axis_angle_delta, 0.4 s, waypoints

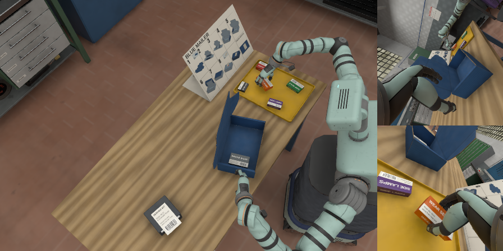R 494 -343 57, 0 0 -100, 76 65 0, 40, tips 13 12 104, 17 64 105, 3 64 105. L 528 259 184, 35 -31 -88, -9 93 -36, 60, tips 13 -3 105, 18 -76 105, 3 -76 105. Base. Camera 497 679 1423, 20 -45 -87, -96 -25 -10

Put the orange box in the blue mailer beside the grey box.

right position: 1.5 14.4 5.3; rotation: 0.00 0.00 1.00 21.9; gripper: 2.5; thumb: 0.1 1.7 -0.3; index: 0.0 -1.1 -0.2; middle: 0.0 -0.7 -0.2
left position: 0.1 0.0 -0.1; rotation: -0.08 0.93 0.35 0.1; gripper: 6.1; thumb: -0.1 0.0 0.0; index: 0.0 0.0 0.0; middle: 0.0 0.0 0.0
base: 0.0 0.0 0.0
